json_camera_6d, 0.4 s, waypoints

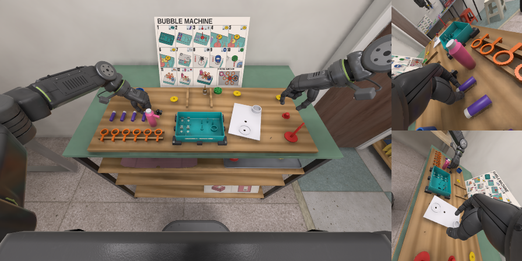R 291 -79 466, 0 58 82, -86 -42 30, 20, tips 12 17 104, 12 62 105, 6 37 62, -8 34 56, -18 33 50. L -220 -79 658, 0 58 82, -100 0 0, 2, tips 13 -29 104, 14 -51 105, 5 -37 60, -9 -34 54, -18 -33 48. Base. Head 0 54. Camera 522, 0 -58 -82
{"right": {"position": [0.291, -0.079, 0.466], "rotation": [-0.514, 0.700, -0.496, -0.858, -0.420, 0.297], "gripper": 0.020, "thumb": [0.012, 0.017, 0.104], "index": [0.012, 0.062, 0.105], "middle": [0.006, 0.037, 0.062], "ring": [-0.008, 0.034, 0.056], "little": [-0.018, 0.033, 0.050]}, "left": {"position": [-0.220, -0.079, 0.658], "rotation": [-0.006, 0.817, -0.577, -1.000, -0.004, 0.005], "gripper": 0.002, "thumb": [0.013, -0.029, 0.104], "index": [0.014, -0.051, 0.105], "middle": [0.005, -0.037, 0.060], "ring": [-0.009, -0.034, 0.054], "little": [-0.018, -0.033, 0.048]}, "base": [0.000, 0.000, 0.000], "head": [0.002, 0.951]}

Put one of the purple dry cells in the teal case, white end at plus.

{"right": {"position": [0.290, -0.079, 0.466], "rotation": [-0.514, 0.700, -0.495, -0.858, -0.419, 0.297], "gripper": 0.020, "thumb": [0.012, 0.016, 0.104], "index": [0.012, 0.062, 0.105], "middle": [0.006, 0.037, 0.063], "ring": [-0.009, 0.034, 0.056], "little": [-0.018, 0.033, 0.050]}, "left": {"position": [-0.220, -0.107, 0.617], "rotation": [-0.005, 0.815, -0.579, -0.997, -0.047, -0.057], "gripper": 0.000, "thumb": [0.014, -0.043, 0.099], "index": [0.016, -0.036, 0.099], "middle": [0.005, -0.037, 0.057], "ring": [-0.009, -0.034, 0.051], "little": [-0.017, -0.033, 0.046]}, "base": [0.000, 0.000, 0.001], "head": [0.002, 0.950]}
